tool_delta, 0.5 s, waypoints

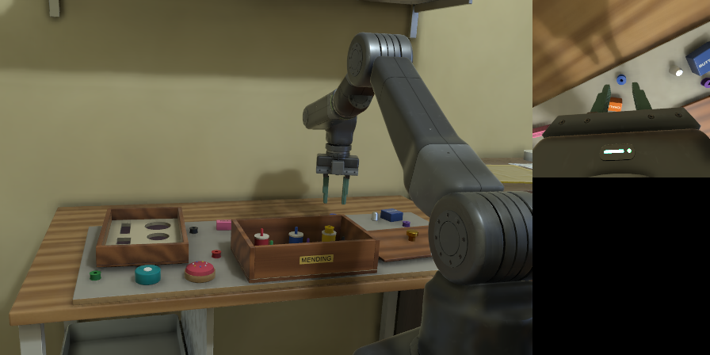R 201 352 1321, 0 100 0, 100 0 -10, 39. Base. Camera 421, 1 22 98, 100 -4 0

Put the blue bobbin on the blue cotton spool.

R500500540500500500500 B500500500
